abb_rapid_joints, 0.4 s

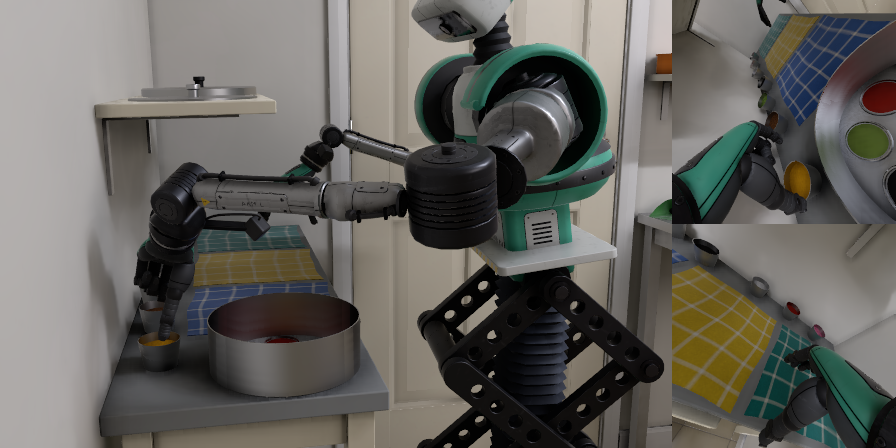R joints -21 49 37 123 57 -72 5, 405 -438 882, 0 0 -100, 100 0 0, 96, tips 15 -12 123, 21 106 124, 4 106 125, -13 107 122, -28 104 102. L joints 73 57 -69 88 102 -58 -67, 570 226 882, 26 5 -96, -13 99 1, 59, tips 15 3 125, 15 -97 125, 6 -44 74, -10 -40 66, -21 -39 60. Torso joints 235. Base. Camera 378 1169 1211, -5 -98 -21, -100 6 -2
T_ROB_R: MoveAbsJ [-20.7,49.0,36.7,122.7,56.7,-72.0,4.7], vmax, fine, tool0;
T_ROB_R: g_MoveTo 96.0;
T_ROB_R: Set_thumb [14.9,-12.0,123.1];
T_ROB_R: Set_index [21.1,105.6,124.3];
T_ROB_R: Set_middle [3.9,106.3,125.3];
T_ROB_R: Set_ring [-12.6,106.7,121.6];
T_ROB_R: Set_little [-28.2,104.3,102.2];
T_ROB_L: MoveAbsJ [73.1,57.3,-69.2,87.9,101.9,-58.1,-66.6], vmax, fine, tool0;
T_ROB_L: g_MoveTo 58.5;
T_ROB_L: Set_thumb [15.3,3.1,124.7];
T_ROB_L: Set_index [15.1,-97.2,125.2];
T_ROB_L: Set_middle [6.1,-43.7,74.2];
T_ROB_L: Set_ring [-9.8,-40.3,65.9];
T_ROB_L: Set_little [-21.4,-39.1,59.9];
Set_torso [235.3];
Set_base [0.0,0.0,0.0];

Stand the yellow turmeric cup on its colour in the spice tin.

T_ROB_L: MoveAbsJ [70.9,57.2,-68.4,84.4,103.3,-57.9,-71.3], vmax, fine, tool0;
T_ROB_L: g_MoveTo 58.6;
T_ROB_L: Set_index [15.1,-97.4,125.2];
T_ROB_L: Set_middle [6.1,-43.7,74.3];
T_ROB_L: Set_little [-21.1,-39.1,60.0];
